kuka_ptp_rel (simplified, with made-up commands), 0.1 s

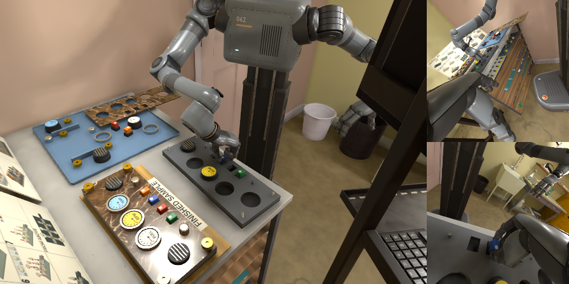R joints 49 24 -51 88 89 -92 -74, 463 26 926, -3 -3 -100, -73 68 0, 11, tips 16 30 123, 25 64 125, 6 51 124, -14 43 56. L joints -56 34 50 143 100 -89 -65, 201 401 1002, 0 0 -100, -50 87 0, 96, tips 17 13 122, 29 -106 123, 6 -107 125, -18 -107 121. Torso joints 737. Base. Camera 1136 295 1533, -73 -33 -60, -43 90 1

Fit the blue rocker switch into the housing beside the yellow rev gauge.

R: PTP_REL {A1 -0.50, A2 0.12, A3 0.18, A4 -0.33, A5 0.10, A6 0.44, A7 -1.15}
R: GRIP(0.0)
L: PTP_REL {A1 0.04, A2 0.04, A3 -0.02, A4 -0.05, A5 0.00, A6 0.00, A7 0.01}
